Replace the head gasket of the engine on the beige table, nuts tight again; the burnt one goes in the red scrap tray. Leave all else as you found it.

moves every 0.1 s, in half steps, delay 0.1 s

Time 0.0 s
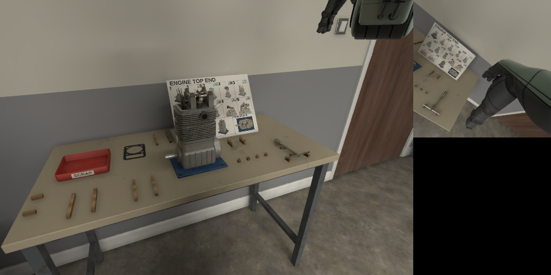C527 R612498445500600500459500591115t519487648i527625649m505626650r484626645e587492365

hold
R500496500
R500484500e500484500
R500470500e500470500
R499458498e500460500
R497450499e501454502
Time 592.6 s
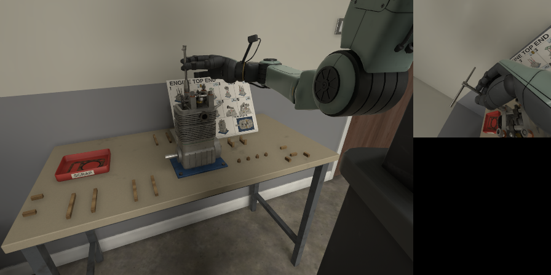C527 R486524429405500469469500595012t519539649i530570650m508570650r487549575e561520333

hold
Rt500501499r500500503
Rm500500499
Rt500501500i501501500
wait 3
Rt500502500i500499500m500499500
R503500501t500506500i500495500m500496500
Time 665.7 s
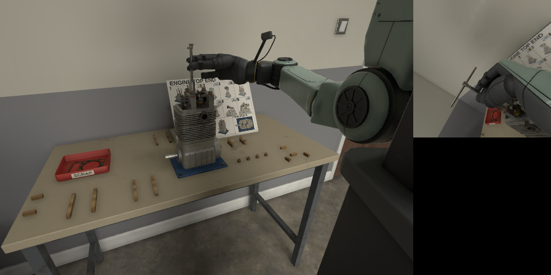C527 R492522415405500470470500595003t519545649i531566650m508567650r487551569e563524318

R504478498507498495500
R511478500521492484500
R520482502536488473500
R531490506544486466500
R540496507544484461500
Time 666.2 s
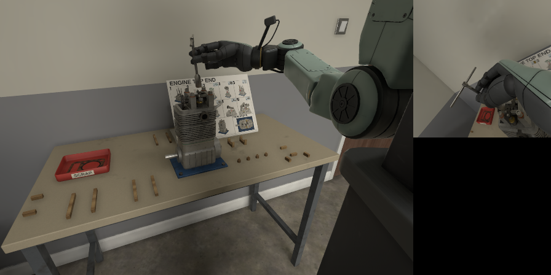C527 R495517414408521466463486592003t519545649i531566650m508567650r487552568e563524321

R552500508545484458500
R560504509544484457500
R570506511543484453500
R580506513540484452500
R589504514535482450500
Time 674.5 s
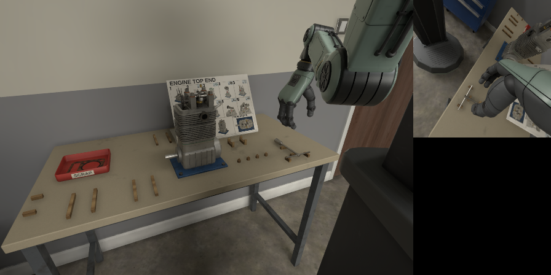C527 R585570425537591516413541471060t520516649i530596650m508596650r487548580e570520348

done
